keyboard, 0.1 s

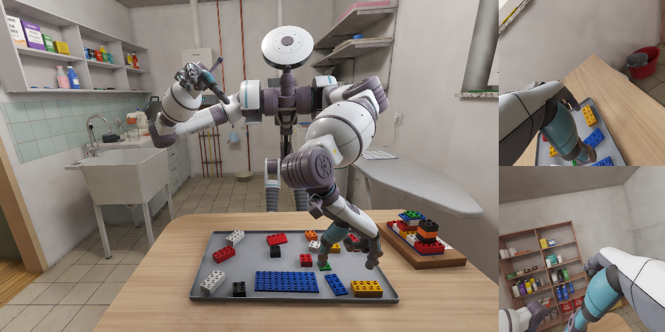R -118 -12 730, 51 54 -67, -55 -39 -74, 119, tips 21 -14 152, 30 130 154, 6 130 155. L 210 389 461, -8 99 9, -100 -8 5, 60, tips 21 -3 153, 21 -113 155, 9 -54 93. Camera 482, -1 29 96, 100 5 0

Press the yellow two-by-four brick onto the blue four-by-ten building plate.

L> f1
